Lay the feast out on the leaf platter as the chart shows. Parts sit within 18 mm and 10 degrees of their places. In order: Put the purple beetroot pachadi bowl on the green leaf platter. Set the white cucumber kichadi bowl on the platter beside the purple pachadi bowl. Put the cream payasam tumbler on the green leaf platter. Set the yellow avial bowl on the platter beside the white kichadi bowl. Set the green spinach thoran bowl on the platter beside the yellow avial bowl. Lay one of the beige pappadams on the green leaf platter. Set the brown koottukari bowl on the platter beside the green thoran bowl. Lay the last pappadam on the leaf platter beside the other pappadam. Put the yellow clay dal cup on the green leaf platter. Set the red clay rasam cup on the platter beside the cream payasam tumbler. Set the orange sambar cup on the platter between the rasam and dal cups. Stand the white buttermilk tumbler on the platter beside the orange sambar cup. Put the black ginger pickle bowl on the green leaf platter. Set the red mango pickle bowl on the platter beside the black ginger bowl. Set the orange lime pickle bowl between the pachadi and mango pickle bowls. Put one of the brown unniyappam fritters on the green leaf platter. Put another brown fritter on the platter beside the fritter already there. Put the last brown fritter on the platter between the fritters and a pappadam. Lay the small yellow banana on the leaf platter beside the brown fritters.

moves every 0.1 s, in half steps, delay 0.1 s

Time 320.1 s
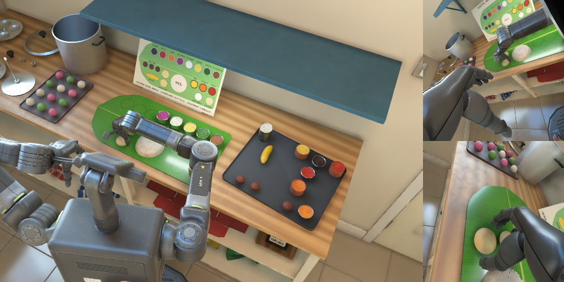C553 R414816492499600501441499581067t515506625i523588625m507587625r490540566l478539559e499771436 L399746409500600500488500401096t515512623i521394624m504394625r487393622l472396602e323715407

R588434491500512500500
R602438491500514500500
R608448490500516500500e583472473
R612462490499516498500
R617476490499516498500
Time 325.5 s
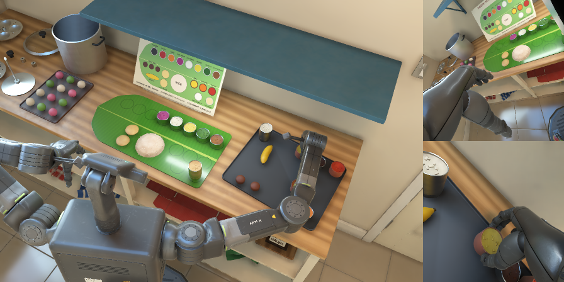C553 R602815476500600501529499596052t515513625i524579626m506579625r490540566l478539559e567768380 L400746408500600500488500401096t515512623i521394624m504394625r487393622l472396602e323716407

Rm500495499l501500497
R497496499t501513499i499491500m500491499r500500497
R497490499r500500497l501500497
R497482499t500513498i500490499
R499468498t500515498i500492499r500500497l500500498
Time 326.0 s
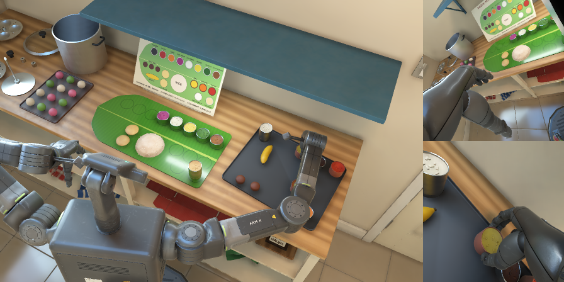C553 R602814476500600501529499596049t515514625i523578626m506579625r490540561l479539555e567768380 L400746408500600500488500401096t515512623i521394624m504394625r487393622l472396602e323716407

R499458498l500500498
R497454499
R497460499i499494499r500501497l500501498
R497474499
hold
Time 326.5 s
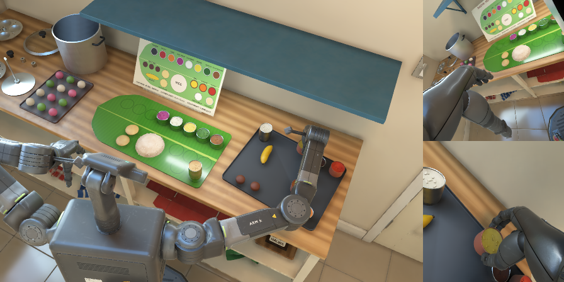C553 R602806476500600501529499596049t514514624i524578625m506578625r491541558l479540552e567766380 L400746408500600500488500401096t515512623i521394624m504394625r487393622l472396602e323716407

hold
R491492500t502515498r499501499l500501499
R479486500
R454480499499498498500
R432476500499496498500r500502499l500501500
R405476501500496500500
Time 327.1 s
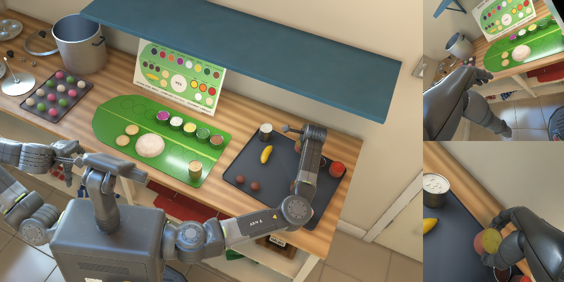C553 R598804476500600501528499596049t515514624i524578625m506578625r490542556l478541551e567765379 L400746408500600500488500401096t515512623i521394624m504394625r487393622l472396602e323716407

R388476503501494502500e505490484
R379482503500494500500
R379486503500494500500
R379492503498494501500
R379494503498494501500
